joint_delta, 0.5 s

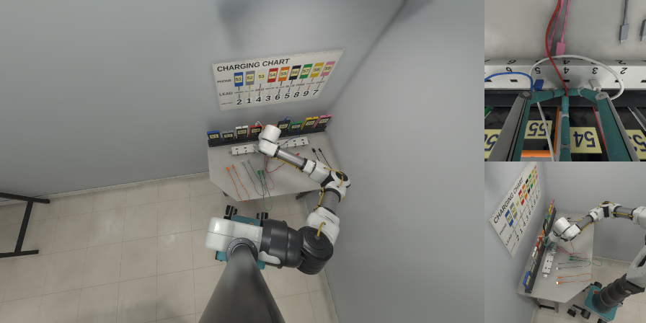R joints 56 29 -77 111 43 -84 -4, 590 -7 48, 34 12 -93, 14 97 18, 2, tips 0 -8 200, 6 4 200, -6 4 200. Torso joints 431. Base. Camera 37 5 1081, 35 7 -93, 20 -98 0

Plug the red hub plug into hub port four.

R500500500499500500500498t500507499i495496499m506496500 B500500500
